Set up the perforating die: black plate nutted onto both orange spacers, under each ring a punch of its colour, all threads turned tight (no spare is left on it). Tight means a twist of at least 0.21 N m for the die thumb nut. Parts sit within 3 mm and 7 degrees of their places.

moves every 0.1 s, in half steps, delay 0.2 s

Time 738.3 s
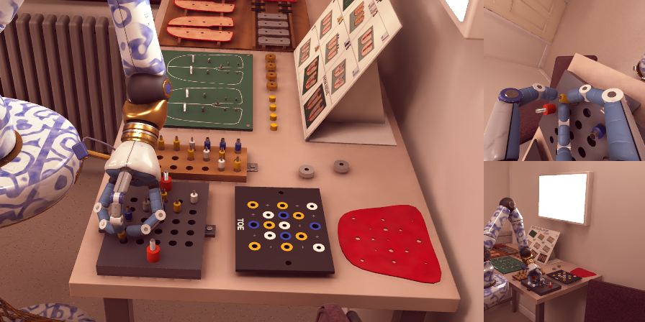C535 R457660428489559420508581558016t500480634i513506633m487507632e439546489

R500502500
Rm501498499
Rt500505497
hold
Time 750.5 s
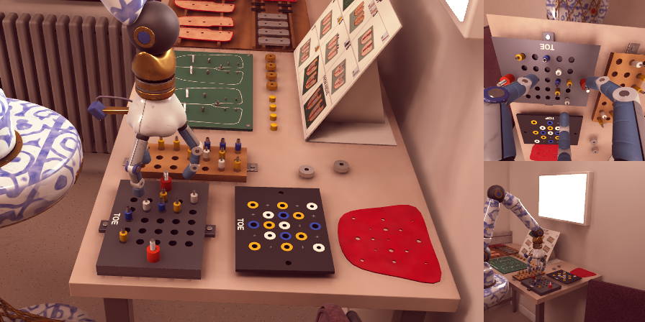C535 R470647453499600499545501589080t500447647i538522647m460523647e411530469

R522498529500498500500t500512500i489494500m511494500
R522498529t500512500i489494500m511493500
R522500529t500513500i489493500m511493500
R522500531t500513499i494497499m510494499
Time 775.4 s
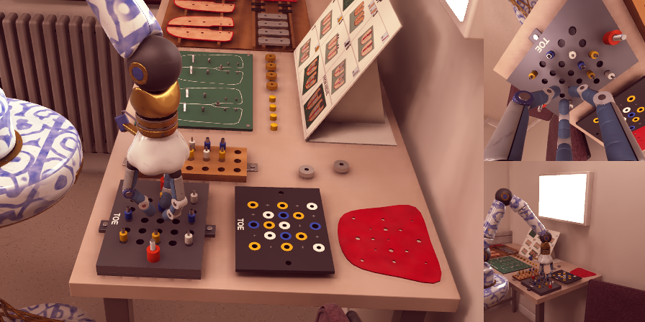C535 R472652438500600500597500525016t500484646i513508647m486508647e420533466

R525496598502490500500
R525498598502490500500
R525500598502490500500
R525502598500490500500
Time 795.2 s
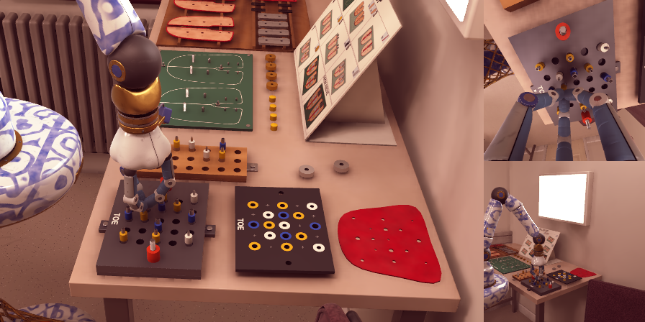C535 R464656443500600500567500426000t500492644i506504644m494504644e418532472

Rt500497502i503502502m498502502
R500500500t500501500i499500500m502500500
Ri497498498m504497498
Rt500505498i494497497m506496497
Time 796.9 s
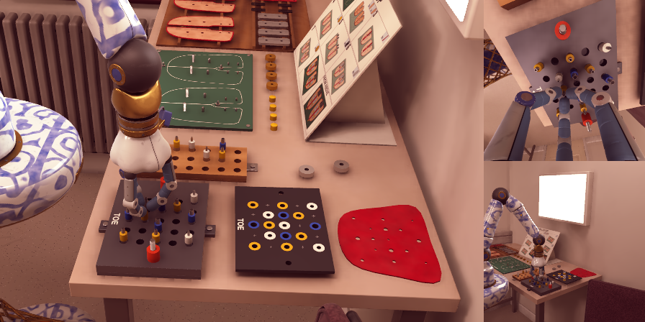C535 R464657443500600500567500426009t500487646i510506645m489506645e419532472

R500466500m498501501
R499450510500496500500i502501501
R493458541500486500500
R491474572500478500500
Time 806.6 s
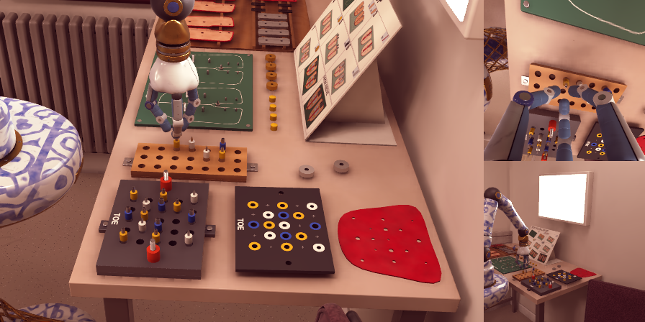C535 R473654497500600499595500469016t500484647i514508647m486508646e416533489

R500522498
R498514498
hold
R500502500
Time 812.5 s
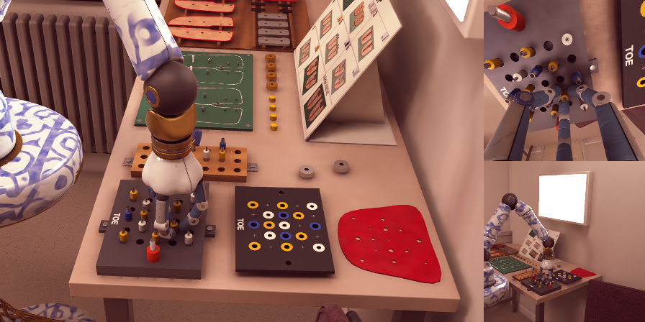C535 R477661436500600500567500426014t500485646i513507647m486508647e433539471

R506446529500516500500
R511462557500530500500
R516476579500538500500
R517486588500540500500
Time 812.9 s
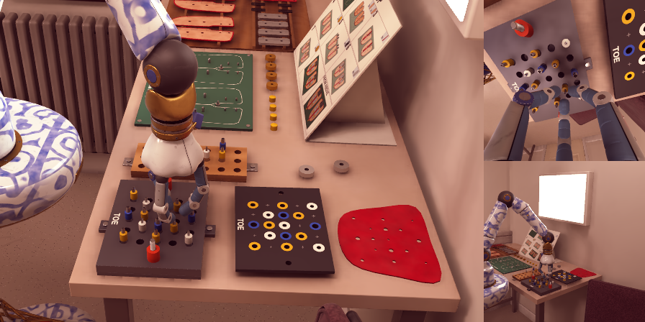C535 R477653438500600500564500423016t500484646i513508647m486508647e427536473

R518492594500540500500
R518496592500540500500e494504547
R518498592502540500500
R518502594502540500500
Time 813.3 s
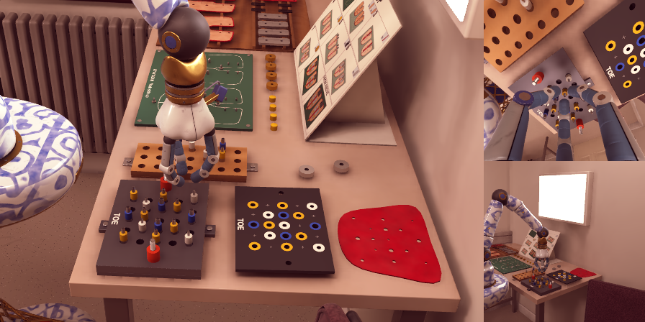C535 R481649457500600500539500408016t500484646i513508647m486508647e423534482

R518506592500540500500
R518508590500540500500
R516514579502538500500
R512522561502534500500
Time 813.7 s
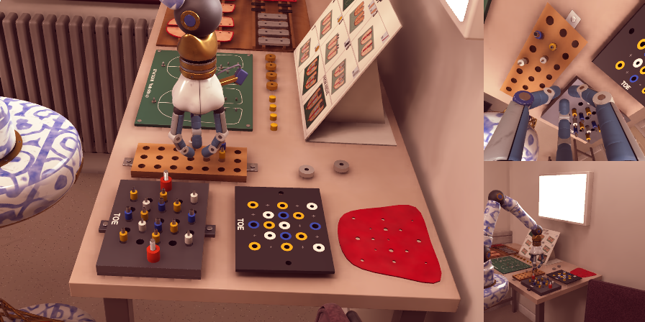C535 R485649477500600499510499401016t500484646i513508647m486508647e422536492

R506534533502522500500
R504544512
R502540498
R500528498
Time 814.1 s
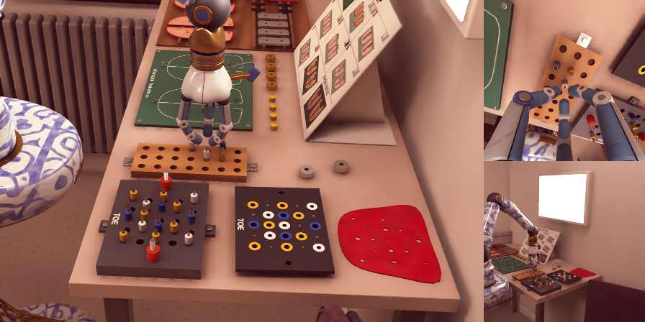C535 R488654490500600500487500401016t500484646i513508647m486508647e425540500

R498516500
R498510500
hold
R500502500
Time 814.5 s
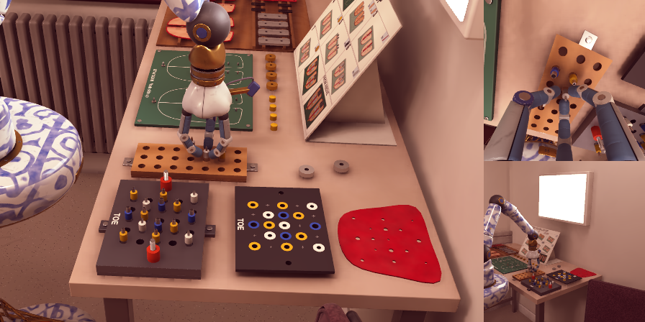C535 R488661490500600500486500401016t500484646i513508647m486508647e429543501

hold
hold
hold
R502498498t500502500i497498500m503499500
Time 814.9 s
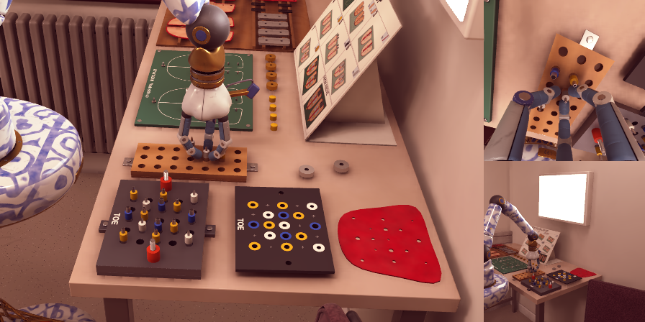C535 R488662490500600500486500401016t500484646i514508647m486508647e429543501

Rt500504500i495497500m504498500
R502500498t500504500m504498500
Rt500504501i495497500m505497500
R500498500t500501500i498499499m501499499
R500492500t500503498i494497496m506497496
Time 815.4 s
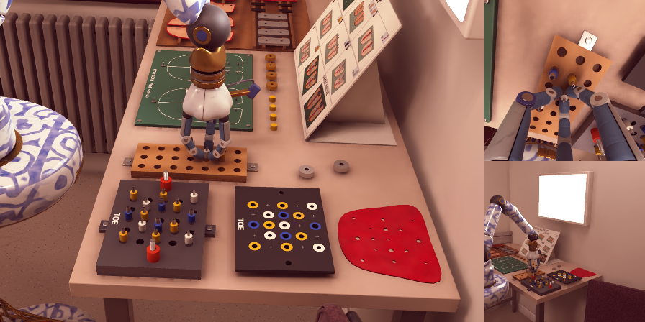C535 R488662490500600500486500401010t500487647i511506648m488507647e429543501

R500464500t500506496i490495494m510495494
R497436494500498500500t500509495i487493492m513493493
R486438468500486500500t500508496i488494493m512494494
R476458439500474500500
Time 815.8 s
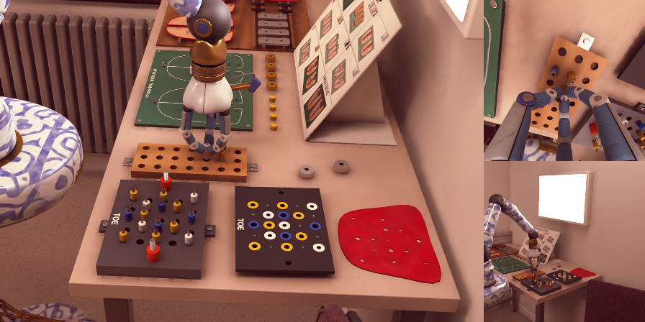C535 R488656490500600500487501401008t500488646i510505647m489506647e427542501

R471478415500468500500
R466488406498466500500
R463494402498466500500
R463496400498466502500
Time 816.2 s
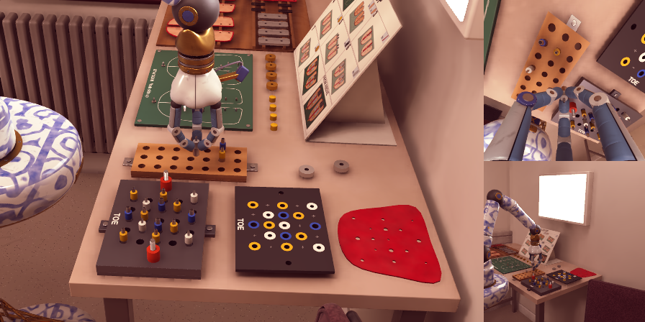C535 R483648476501600501506501400007t500489646i509505647m489506647e421535492

R465500400500466502500
R465506404500466500500
R469510415498468500500
R473516433498472500500
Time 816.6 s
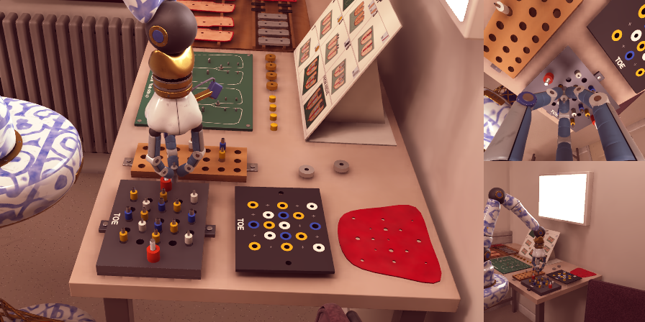C535 R475648454500600501531501405007t500489646i509505647m489506647e419532481

R485526462498484500500
R496530486
R500526498e525512507
R500518500
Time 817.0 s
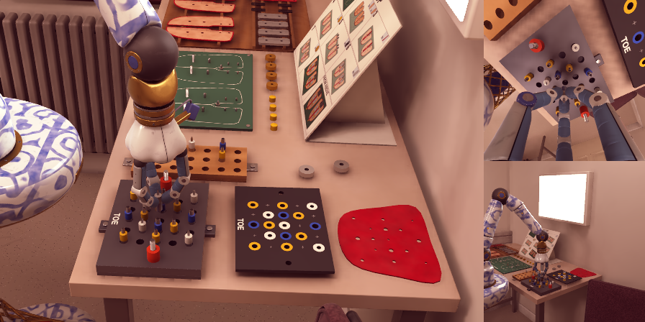C535 R470652442500600500546500411007t500489646i509505647m489506647e421533475

R500512500
R500506502
R500502500
R500500500
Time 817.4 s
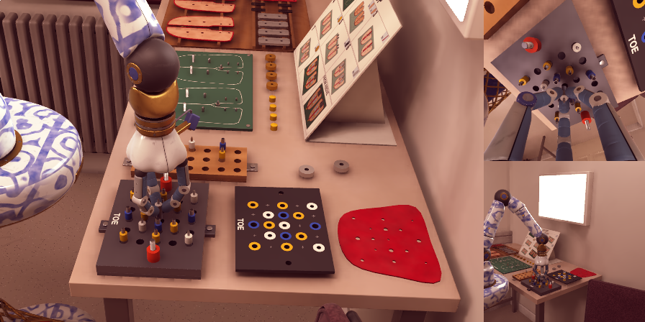C535 R470656442500600500546500411007t500489646i509505647m489506647e425535476

R500500500
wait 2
R500502500
R502504500
R504508499
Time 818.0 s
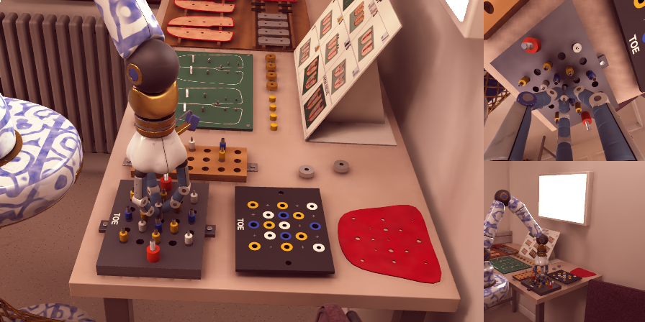C535 R470657443500600500545500411007t500489646i509505647m489506647e425535476

R502510500
R500510500
R500510500
R500512500
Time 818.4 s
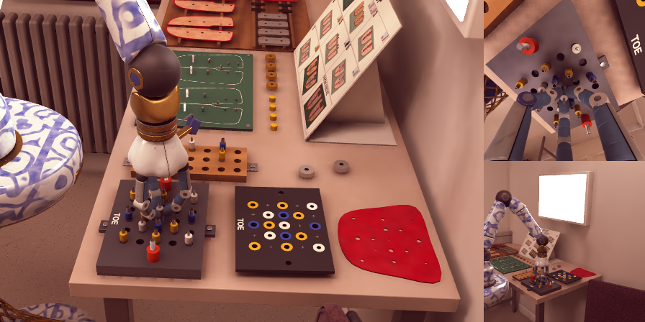C535 R471658442500600500545500411007t500489646i509505647m489506647e426536476

R500512500
R500508500
hold
Ri489495494
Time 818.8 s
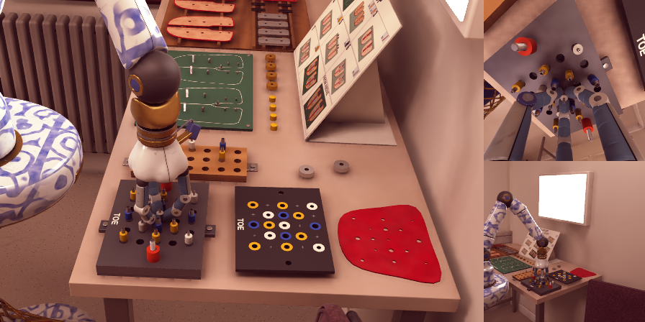C535 R471661443500600500545500411007t500489646i509505647m489506647e428537476

hold
hold
hold
Rt500504498i495497497m506497497
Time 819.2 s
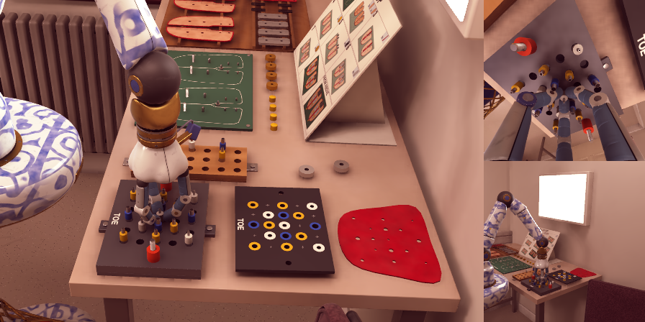C535 R471661443500600500545500411007t500489646i509505647m489506647e429537476

Rt500499500i499500500m501500500
Ri501500500m499500500
Rt500498500i501501500m499501500
Rt500498500i502501500m498501500
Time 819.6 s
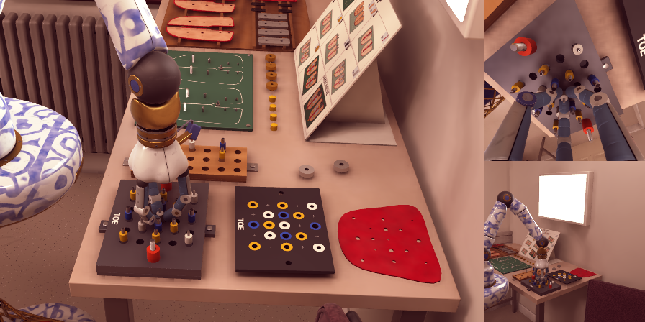C535 R471661443500600500545500411009t500488646i510505647m488506647e429537476

Rt500498500
Rt500498500i502501500m498501500
hold
R500484500
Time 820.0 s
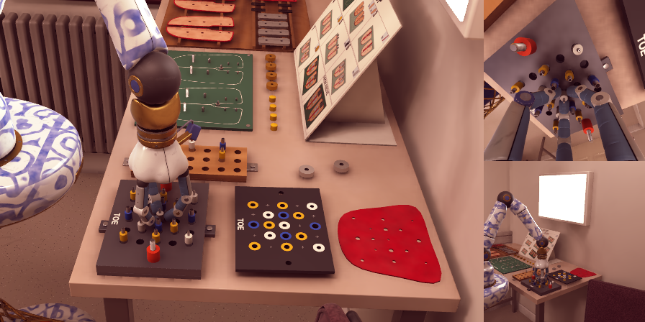C535 R471661443500600500545500411013t500485646i512506647m487507647e429537476

R500456500
R517448504504504499500i501501500
R550462514512514500500
R581480522516522502500
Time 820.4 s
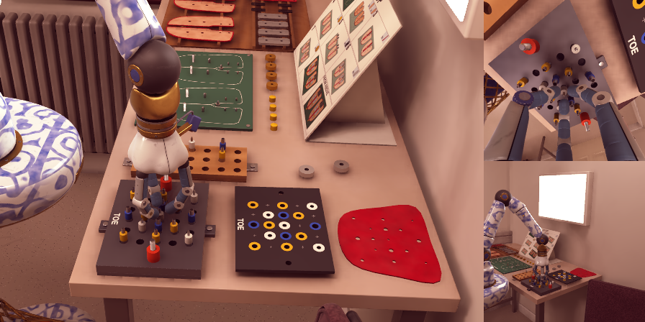C535 R471655443500600500545500411015t500484646i513507647m486508647e425535476

R596490526519524504500
R601496529521526503500
R603500529521526503500
R605504529521526503500
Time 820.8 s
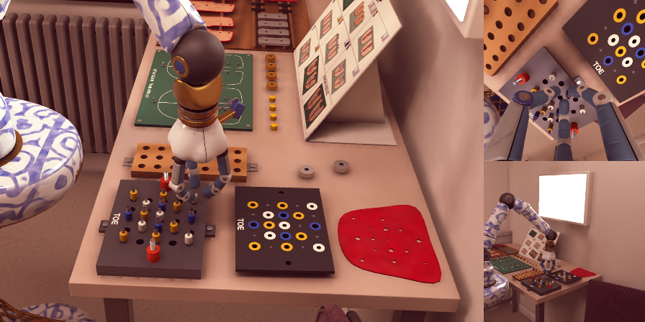C535 R488651448499599512531511405016t500484646i514508647m485508647e432539476

R605508529521526503500
R594514524519524504500
R579522520519522506500
R554524513515518504500
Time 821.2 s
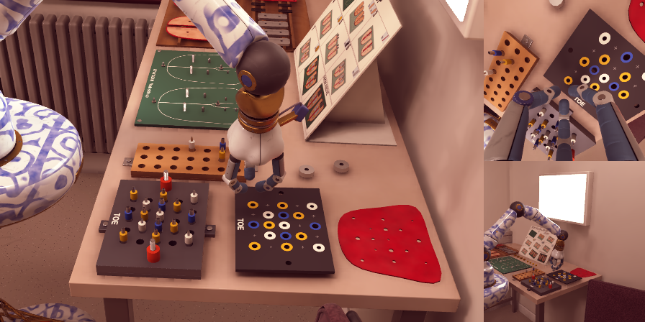C535 R510652454499597526512526404016t500484646i514508647m485508647e447551474

R525518507
R504510501
R500506500
hold
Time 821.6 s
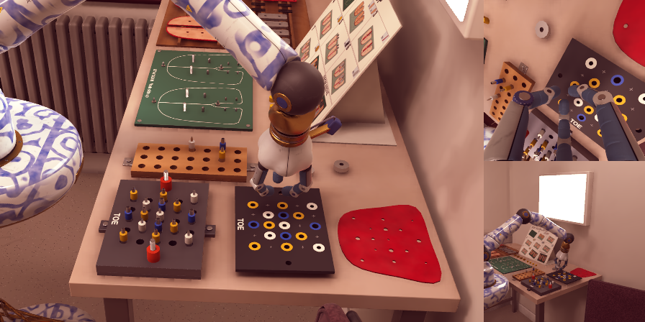C535 R520656457499594534501534406016t500484646i514508647m485508647e456561471

hold
R498500500
hold
hold
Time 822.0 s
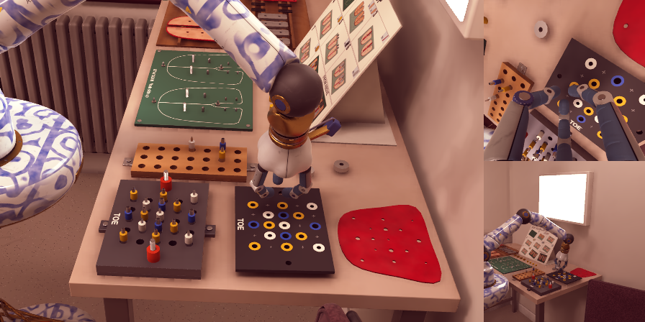C535 R520657457499594534502534406016t500484646i514508647m485508647e456561471

Rt500499501i501501500m500501500
Rt500485505i513508504m488507504
Rt500454505i540523504m461523504
Rt500427492i564537493m435537493
Rt500427480i562536484m437536484
Rt500449476i549528476m451528476
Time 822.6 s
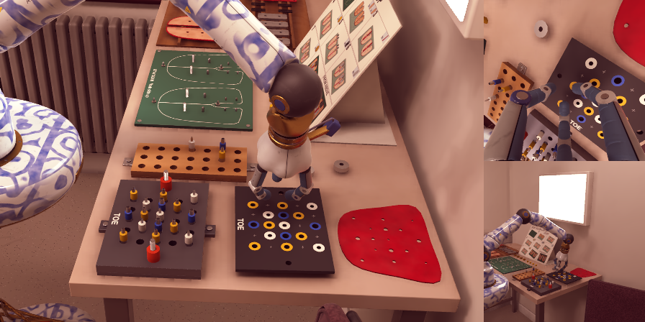C535 R520657457500594534502534406046t500468651i526515651m474515651e456561471

Rt500475483
Rt500491493
Rt500491493
Rt500493494
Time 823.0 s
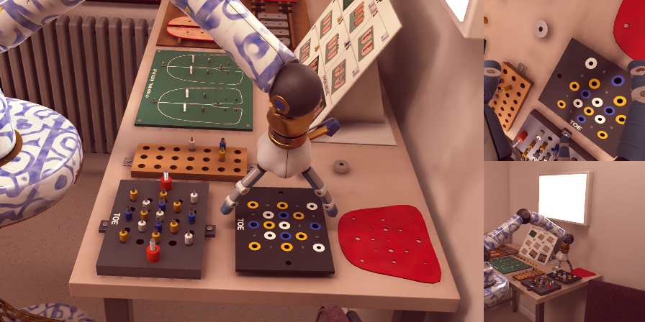C535 R520657457500594534502534406142t500400635i591552633m409552633e456561471

Rt500498497
Rt500500499
R502502500t500501500i499500501m501500501
R502506500t500503502i495498504m504498504
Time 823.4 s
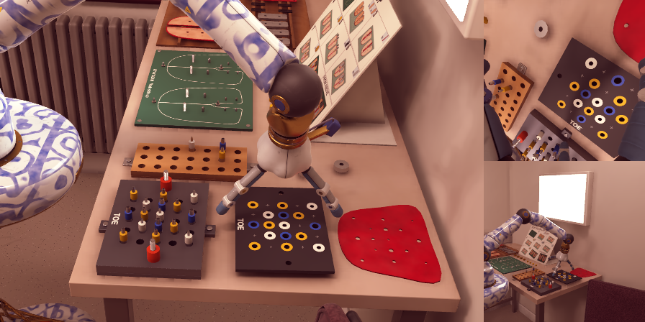C535 R520657457500594534502534406142t500391627i595555629m405555629e456561471

R504508499t500501500i499500501m501500501
R504510499t500503502i496498503m504498503
R502510500t500500501i501500499m498501498
R500510500t500500501m500500499
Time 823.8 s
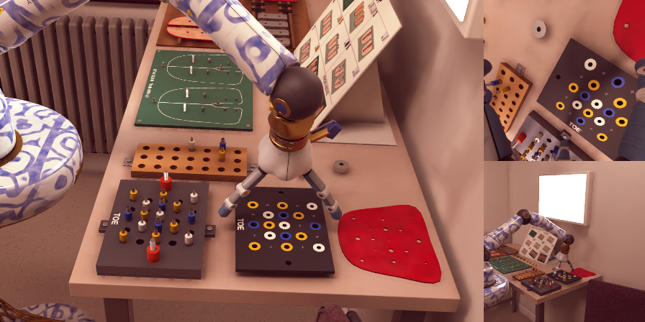C535 R520658457499594534502534406142t500393628i593554631m407554631e456562470

R500512500m499500499
R500512500
R500510500
R498510498e503506508
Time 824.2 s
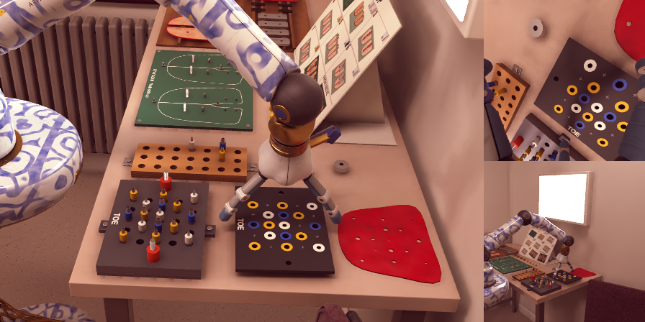C535 R520661457500594534502534406142t500393629i593554631m407554630e457564470

R500512498
R500512502
R500510500
R500510500
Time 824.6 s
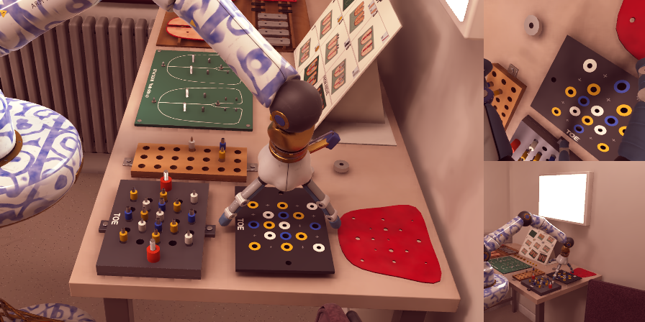C535 R520663457499594534502534406142t500393629i593554631m407553630e458565471

R500508500
R500506500
hold
hold
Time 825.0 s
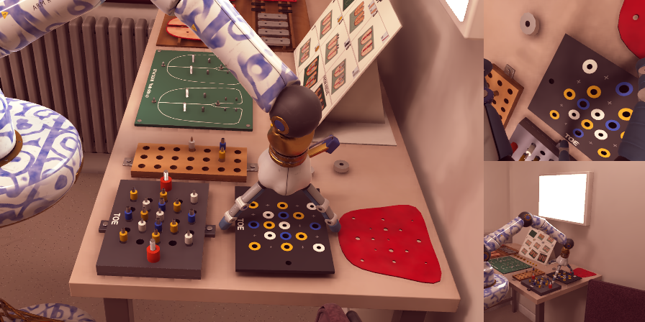C535 R520665457499594534502534406142t500393629i593554631m407553630e459566471

hold
R498500500t500504503i494497504m506497504
R498502500t500510508i489494508m511494508
Rt500512509i489494508m511494508
R500502500498500500500t500513509i497498502m510495507
R500500500t500512508i503502497m497502497
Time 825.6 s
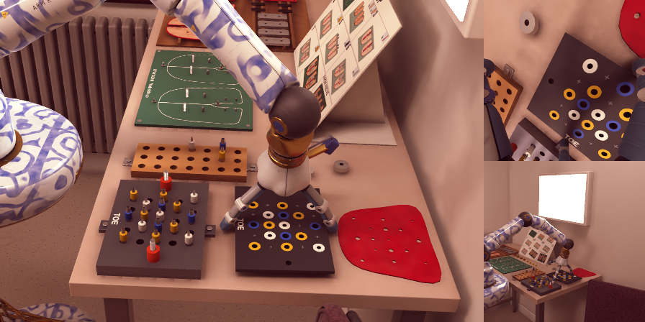C535 R520666457500594534502534406142t500397632i589551634m411551634e459566471

Rt500510507m497503497
Rt500509506
Rt500508504
Rt500508502
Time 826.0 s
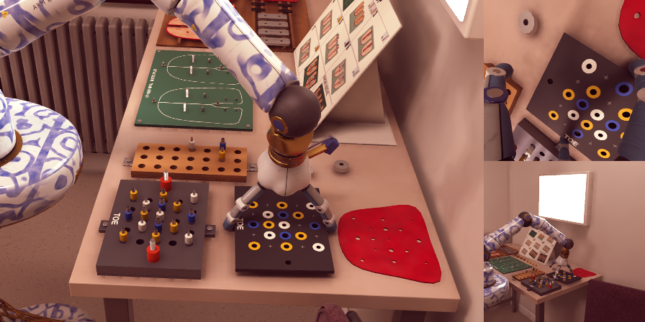C535 R520666457500595533502533405142t500412643i589551633m413550635e459566471

hold
R500502500
R500504500t500499500
R500504500
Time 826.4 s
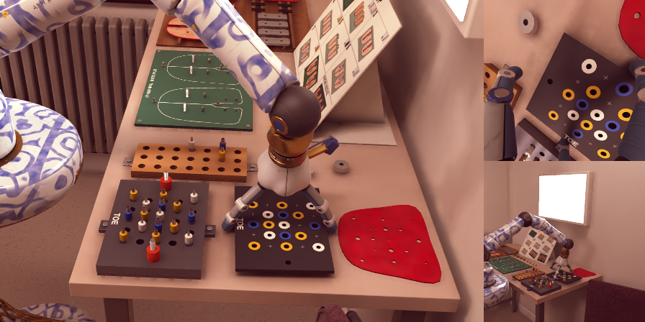C535 R520666457499594533502533406142t500422647i589551633m412551634e459566471

Rt500499500
R498502500t500501500
hold
R500500500
hold
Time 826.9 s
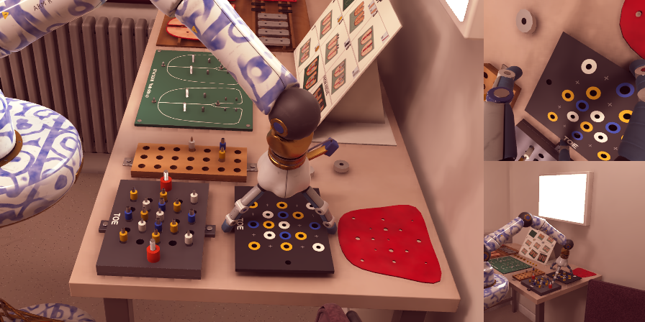C535 R520667457500595533502533405142t500422647i589551633m412551634e459567471

Rt500499500
hold
Rt500491496i496498502m503498502
Rt500501500i486492509m513492509
Rt500514503i473485513m526484513
Rt500526505i463479514m537479514
Rt500522504i464482513m536481513
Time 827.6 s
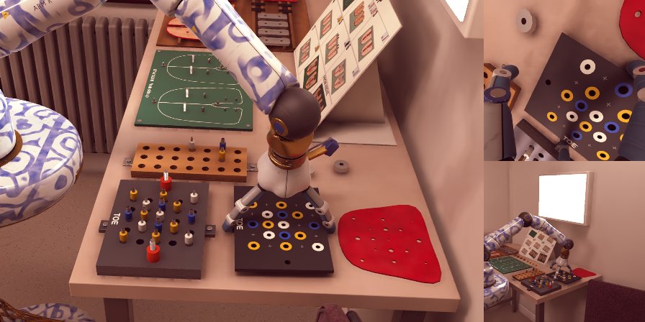C535 R520666457500595532502532405142t500419645i586548636m414549636e459567471

Rt500513502i464485511m536486511
Rm536489511
hold
Rt500501500i464491510
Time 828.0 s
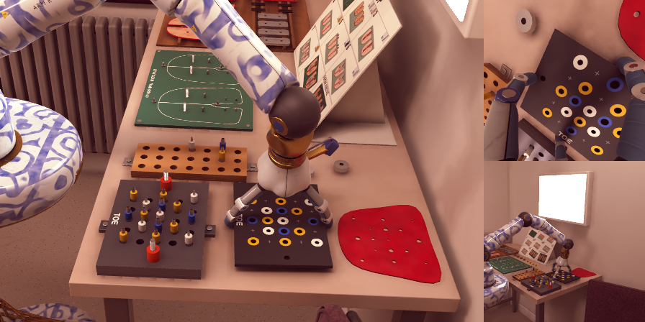C535 R520666457500595532502532405142t500444651i583536639m416537639e459566471

Ri464492510
hold
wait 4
R499502496
R501502490
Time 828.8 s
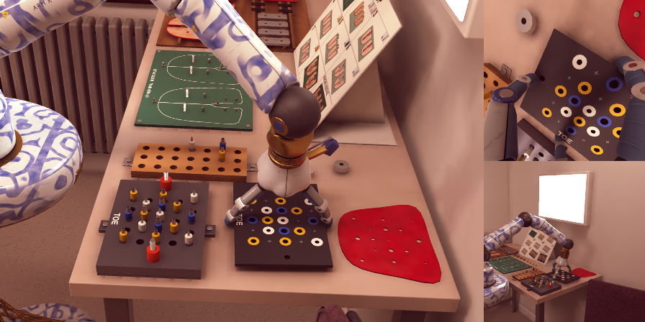C535 R520666457500595532502532405141t500445651i583535639m416537639e459566471

R501498490
R499496494
R500490498
R500486500
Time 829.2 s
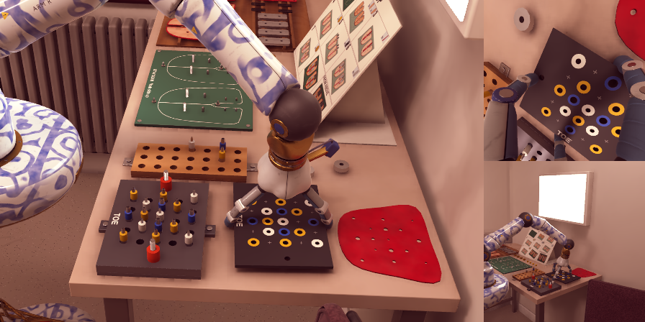C535 R520666455499595533502533405140t500445651i583534640m417535639e459567470

R500488500
hold
hold
hold
